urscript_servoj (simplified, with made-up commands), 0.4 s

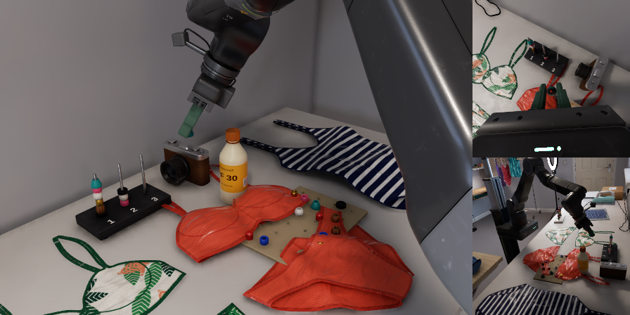R joints 15 56 49 29 62 110, 759 -143 197, 35 35 -87, 70 -71 0, 20. Torso joints 457. Base. Camera 77 274 526, 70 -55 -45, -62 -78 -1
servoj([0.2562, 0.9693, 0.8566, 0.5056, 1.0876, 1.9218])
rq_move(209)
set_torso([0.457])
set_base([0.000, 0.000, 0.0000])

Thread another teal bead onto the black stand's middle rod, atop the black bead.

servoj([0.1313, 1.0687, 0.7250, 0.4715, 1.0553, 2.0595])
rq_move(255)
set_base([0.000, 0.000, -0.0004])
